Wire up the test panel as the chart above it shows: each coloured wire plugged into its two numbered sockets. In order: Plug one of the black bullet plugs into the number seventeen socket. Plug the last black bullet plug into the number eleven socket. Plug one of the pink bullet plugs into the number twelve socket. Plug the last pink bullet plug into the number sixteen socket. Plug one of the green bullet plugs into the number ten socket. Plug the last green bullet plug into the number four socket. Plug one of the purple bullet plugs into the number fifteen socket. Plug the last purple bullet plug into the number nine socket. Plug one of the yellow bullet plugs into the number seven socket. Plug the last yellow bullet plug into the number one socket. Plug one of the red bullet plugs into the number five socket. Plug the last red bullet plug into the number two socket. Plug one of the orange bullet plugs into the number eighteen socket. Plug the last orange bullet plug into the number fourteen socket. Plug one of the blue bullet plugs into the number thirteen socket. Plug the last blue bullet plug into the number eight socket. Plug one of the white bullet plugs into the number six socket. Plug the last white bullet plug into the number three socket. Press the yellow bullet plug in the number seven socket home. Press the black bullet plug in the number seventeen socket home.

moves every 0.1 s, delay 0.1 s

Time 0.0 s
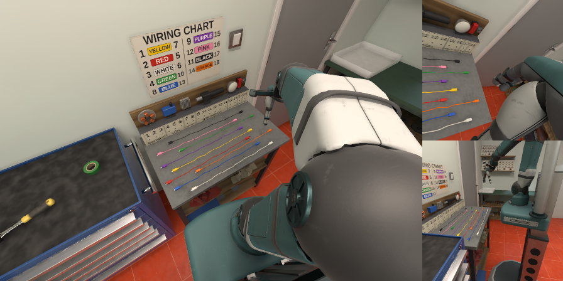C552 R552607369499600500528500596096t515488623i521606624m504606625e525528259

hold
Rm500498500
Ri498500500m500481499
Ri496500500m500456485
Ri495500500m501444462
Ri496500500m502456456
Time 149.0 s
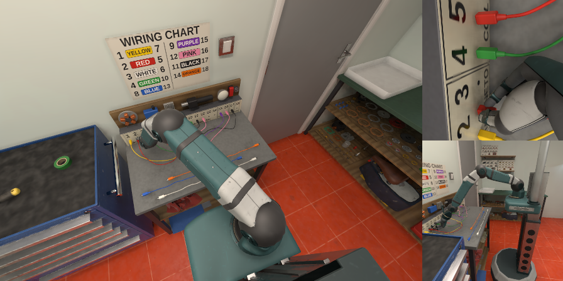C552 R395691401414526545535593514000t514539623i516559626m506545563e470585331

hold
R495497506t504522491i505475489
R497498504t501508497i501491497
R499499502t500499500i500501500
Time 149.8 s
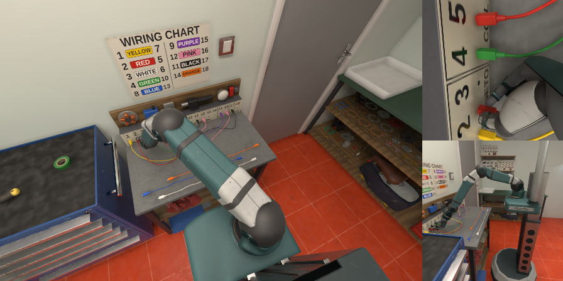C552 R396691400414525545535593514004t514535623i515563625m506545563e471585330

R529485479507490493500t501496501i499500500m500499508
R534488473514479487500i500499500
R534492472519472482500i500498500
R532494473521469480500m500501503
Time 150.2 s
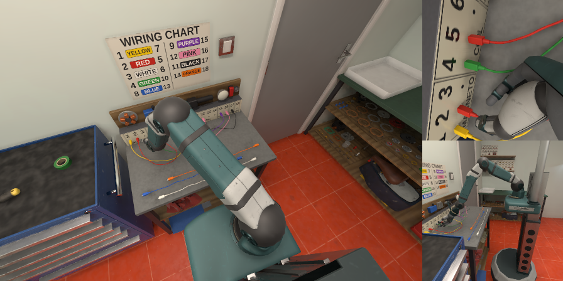C552 R408685390410531531541584534009t515530624i515565625m507543571e475573328

R529495474521468479500m500500502
R527496474521468479500m500500502
R526497474520468479500m500500502
R526497474520468479500
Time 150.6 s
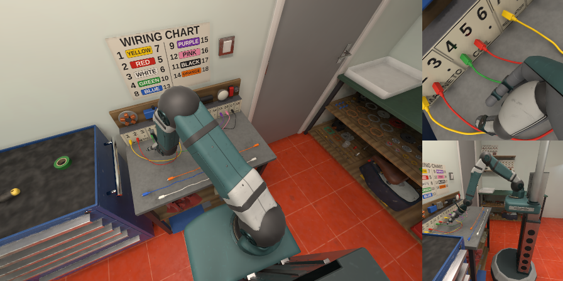C552 R420684378415553503537555575008t515530624i515563625m507543573e481564326

R525498473520468479500
R526499472520467480500
R527502469520467480500
R529506466519467480500
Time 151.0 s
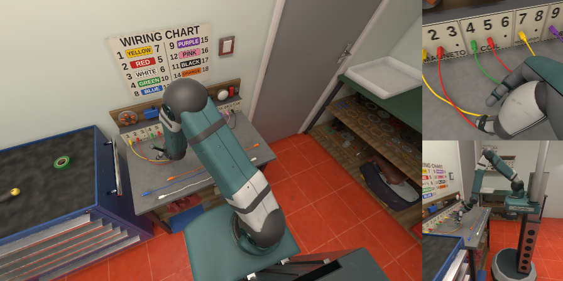C552 R432684367438577487508523597008t515530624i515563625m507544574e485557323

R531511463518469481500
R533516462515473484500
R528519467510482489500
R521518475505491494500
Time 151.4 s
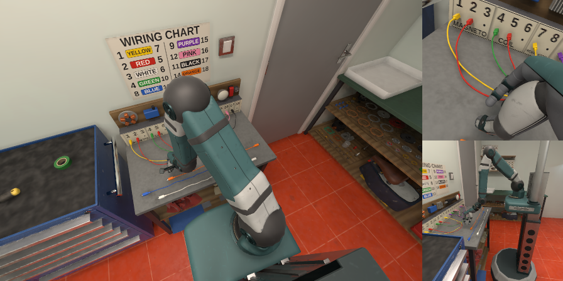C552 R447690352465593488471501596008t515530624i515563625m507544574e486555322

R511512486
R504505495500499499500
hold
hold
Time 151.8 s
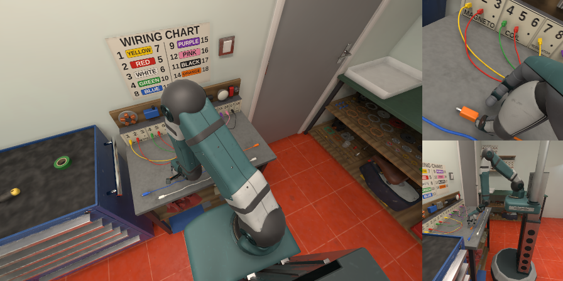C552 R451694347469594489466500594008t515530624i515563625m507544574e484558323

R495507497500497499500
R491513495501495498500
R492515496501496498500
R496513498500498499500
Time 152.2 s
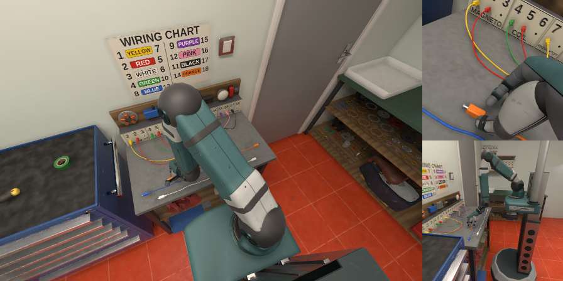C552 R449698346472595488461500592008t515530624i515563625m507544574e482560324

R499507499
hold
R500502500
hold
Rt500504500i500496500
R500501501
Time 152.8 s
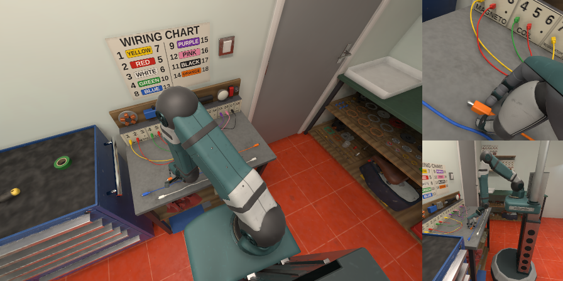C552 R448700345472595487460501592007t515531624i515563625m507544574e480563325

R500500501i500496500
Rt500504500i501496500
Rt500504500i501496500
Rt499500500i500499500
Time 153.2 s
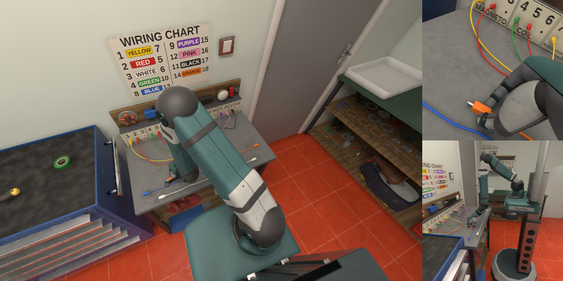C552 R449700345472595487460501592003t515534624i516559625m507544574e480563324

Rt500507498i501493498m500500499
Rt501513495i502487495m500500497
R500499500t502518493i503483493
R500492500t501512496i502489496m500500497
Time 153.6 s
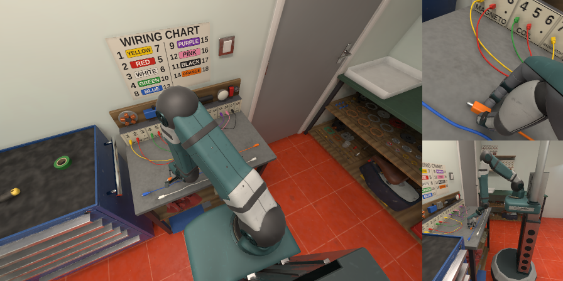C552 R449700345472595488461500592001t515535624i516558625m507544573e480563324

R501483501500501500500t501506498i501494498m500500497
R509472508497506501500m500500497
R518464516494513502500m500500497
R529460525491520502500t501508497i501493497m500500497
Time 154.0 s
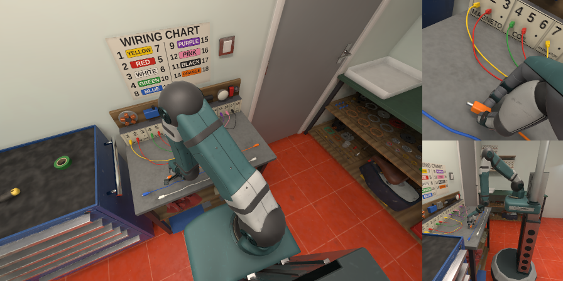C552 R450693347471595487464502593001t516535624i516558625m507544569e485556322

R536459532489526503500t501510497i501491497m500500497
R541461536488529504500t501511496i501489496m500500497
R544465539488530504500t501513496i502487495m500500497
R547473542490529503500t501514495i502485494
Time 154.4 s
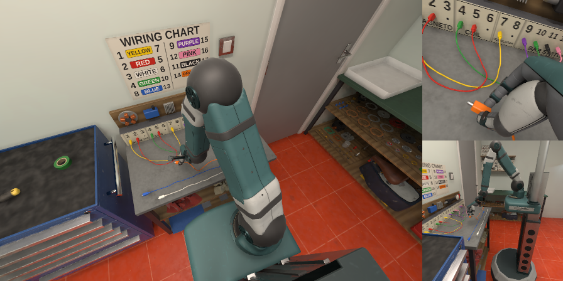C552 R463677358461591485497515599000t516536624i516558625m507544566e502542316

R550480545491528503500t502516494i503484493m500501498
R552489547493527503500i503484494
R552494548494525503500
R552500548495523502500
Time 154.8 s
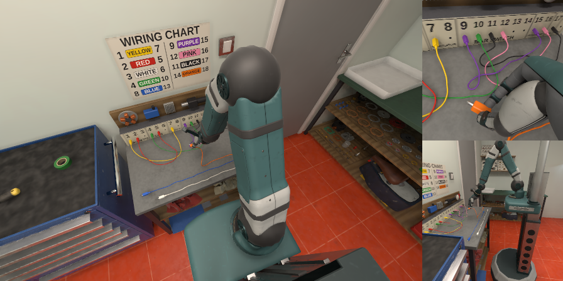C552 R481668375451587491535529589000t516536624i516557625m507545563e515537314

R552503548496521502500
R552506547497519502500
R552509548497518502500
R552511548498517502500
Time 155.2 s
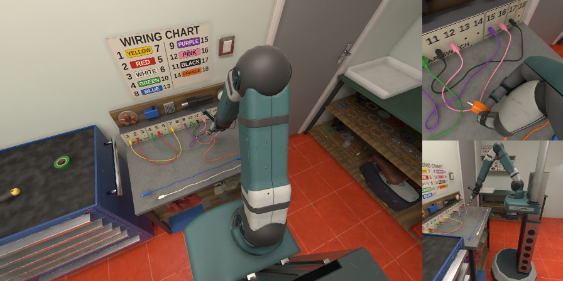C552 R501668395447585501558536573000t516536623i517558625m507545563e522541323

R551513547498516502500
R550514547499515502500
R549515547499514502500
R548516548499513502500
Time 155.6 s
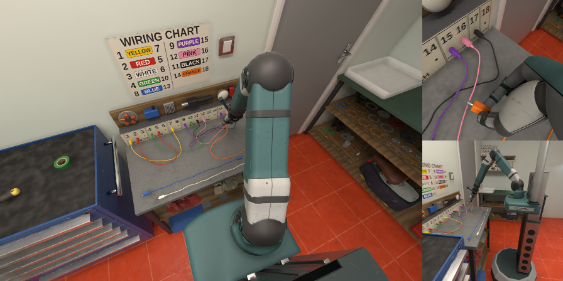C552 R520673414445583510572540556000t516536623i517558625m507545563e530550334

R548516548499512502500
R547517548499511502500
R545518547499511502500
R538521547499509502500
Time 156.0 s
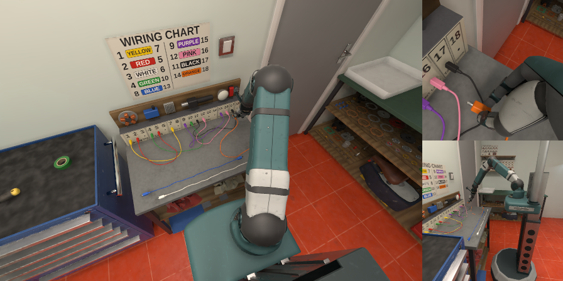C552 R539679434446582518580544542000t516536623i517558625m507545563e538564346

R530523544500507501500
R515524536
R501522525501500500500
R496514513
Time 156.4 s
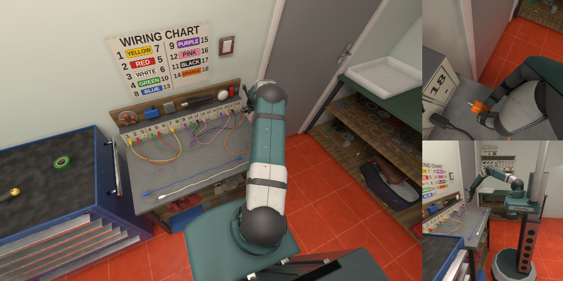C552 R550688451446581521582546533000t516536623i517558625m507545563e543584355

hold
R500501501t502512496i502486495
Rt501507498i500492497m500500499
Rt501505499i500493498
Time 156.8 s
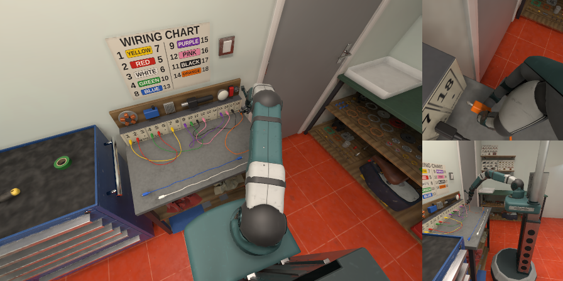C552 R549691455446581522582546534000t516536623i517558625m507545563e543589357

R498500505
R496500510
R495501511t501507498i501494498
R496501509
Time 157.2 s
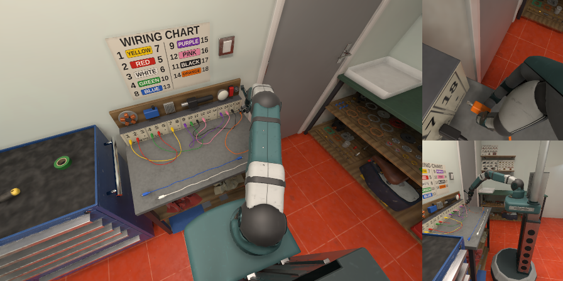C552 R549691457446581522582546534002t516535624i516558625m507545562e542592357

R497500507500500500500
R498500505
R498500504
R498500503501500500500
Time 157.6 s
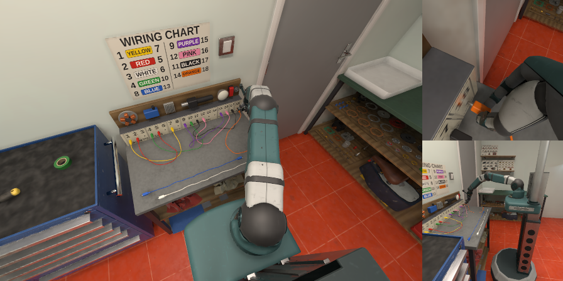C552 R547691460445581521582546534001t515535624i516558625m507545562e542596358

R498500502505502500500t502508498i501491497
R498500500510505501500t503510497i502490496
R498499499513506502500t503512496i502488495
R499499499513506502500t504514496i503486495
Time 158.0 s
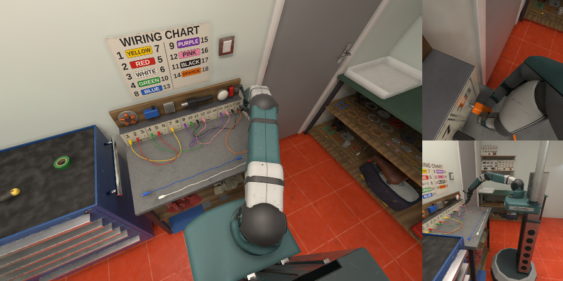C552 R547692461445579528583545535001t514536624i516558625m507545562e541593358

R500500499513506502500t504515495i503485494
R499500500513506502500t504516495i503484494
R499499500513506503500i502483493
R499500499513506503500
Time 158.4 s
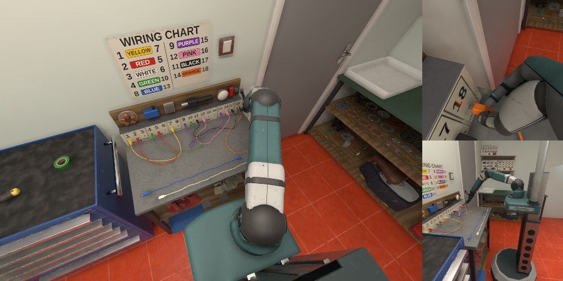C552 R547691461447571546584541535000t515537624i517558625m507545562e541588357

R499500499513505503500
R499501499513505504500t503512496i502486495
R499501500513506504500t503510496i502488496
R499501500511505505500t503513496i502486495
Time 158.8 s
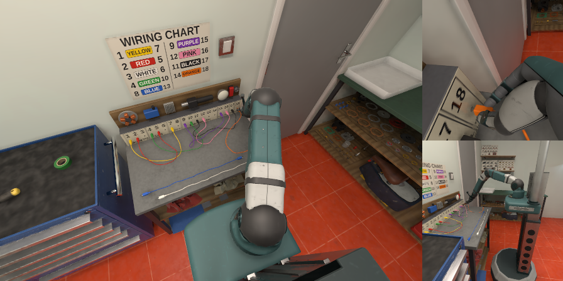C552 R547691461448558562585538536000t515536624i516558625m507545562e541587356

R499501500507503503500t503515495i503484494
Rt503516494
hold
hold
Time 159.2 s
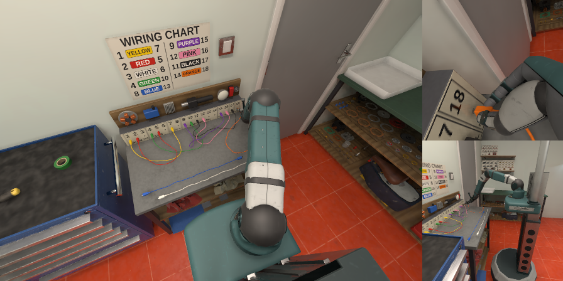C552 R546691461449549571585538536000t516536624i516558625m507545562e541588357

R499500502t504523490i505476489m500500501
R497500503t504527487i505472485
R496500503t505529487i506471485
R496499504t505528487i506470485
